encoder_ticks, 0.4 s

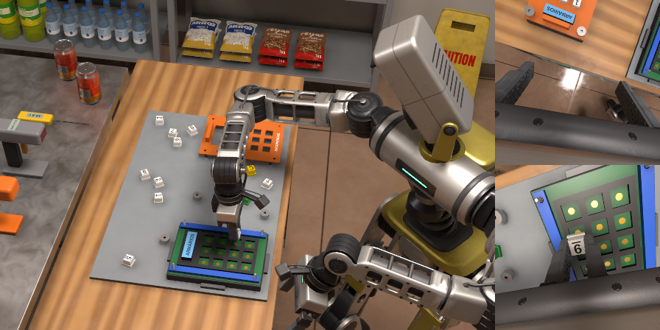R joints 70 58 -68 105 -92 97 -86, 416 -262 85, -8 9 -99, 75 66 0, 19. L joints 107 30 -92 88 -84 72 -160, 540 65 234, 33 -27 -90, -64 -77 0, 110. Torso joints 414. Base. Camera 1146 654 1472, -45 -55 -70, -79 61 3
2846,2713,1279,3245,1004,3154,1067,19,3266,2393,996,3054,1093,2872,227,110,414,0,0,2048

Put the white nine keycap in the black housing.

2839,2711,1275,3248,1001,3150,1036,0,3266,2393,996,3054,1093,2872,227,110,414,0,0,2048
